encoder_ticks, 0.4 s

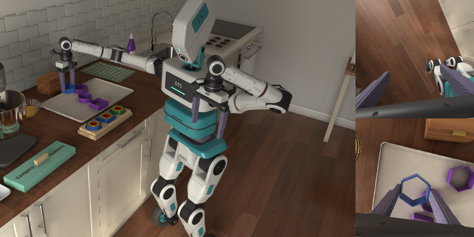R joints 77 76 -56 61 76 -106 48, 413 -647 108, 1 -1 -100, -91 -41 0, 71. L joints 165 65 -127 105 -54 115 -142, 320 361 311, 0 0 -100, 0 -100 0, 128. Torso joints 380. Base. Camera 1234 1130 1017, -61 -62 -50, -74 66 8
2924,2910,1409,2743,2910,839,2593,71,3923,2783,606,3243,1438,3352,437,128,380,0,0,2048

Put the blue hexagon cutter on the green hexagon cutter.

2833,3056,1423,3084,3068,865,2729,62,3923,2784,606,3243,1437,3352,437,128,380,0,0,2048
